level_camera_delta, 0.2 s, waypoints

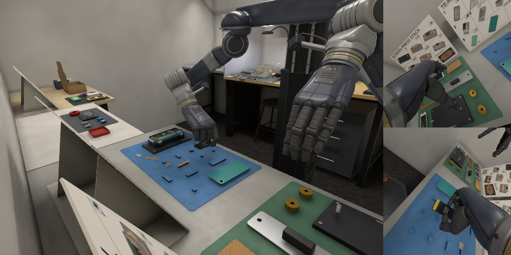R 28 337 663, 1 100 0, 63 -1 -78, 16, tips 17 25 107, 17 67 108, 6 45 64, -10 42 58, -22 41 52. L 209 194 387, 0 100 0, 77 0 63, 96, tips 15 12 123, 21 -106 124, 4 -106 125, -13 -107 122, -28 -104 102. Base. Camera 386, -2 38 93, 100 5 0

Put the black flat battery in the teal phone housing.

R461498533501500499485t500504498i501495498m500500500r500499501l500500500 L500499501500500500500 B500500500
